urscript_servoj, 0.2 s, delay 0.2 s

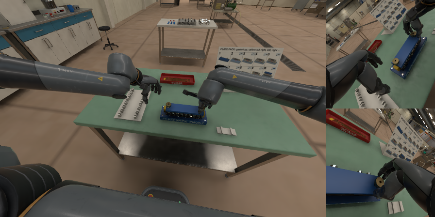R joints 74 64 -70 112 -129 86 -88, 546 -142 98, 3 -2 -100, 90 -44 3, 43, tips 16 17 123, 26 76 125, 6 76 125, -15 73 121. L joints 107 87 -110 137 65 -40 60, 516 123 174, 0 -4 -100, -89 45 -2, 70, tips 16 -3 123, 27 -90 125, 6 -90 124, -16 -90 121. Torso joints 639. Base. Camera 128 11 541, 65 9 -75, 14 -99 0
servoj([1.2839, 1.1142, -1.2281, 1.9542, -2.2496, 1.5074, -1.5392]) # right
rq_move(142) # right
set_thumb([0.016, 0.017, 0.123]) # right
set_index([0.026, 0.076, 0.125]) # right
set_middle([0.006, 0.076, 0.125]) # right
set_ring([-0.015, 0.073, 0.121]) # right
servoj([1.8653, 1.5103, -1.9137, 2.3896, 1.1293, -0.6941, 1.0388]) # left
rq_move(70) # left
set_thumb([0.016, -0.003, 0.123]) # left
set_index([0.027, -0.090, 0.125]) # left
set_middle([0.006, -0.090, 0.124]) # left
set_ring([-0.016, -0.090, 0.121]) # left
set_torso([0.639])
set_base([0.000, 0.000, 0.0000])

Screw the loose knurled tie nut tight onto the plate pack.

servoj([1.2912, 1.1188, -1.2221, 1.9562, -2.2394, 1.5133, -1.5448]) # right
rq_move(138) # right
set_thumb([0.017, 0.017, 0.124]) # right
set_index([0.026, 0.078, 0.124]) # right
set_middle([0.006, 0.078, 0.125]) # right
set_ring([-0.015, 0.078, 0.121]) # right
rq_move(68) # left
set_base([0.000, 0.000, 0.0001])
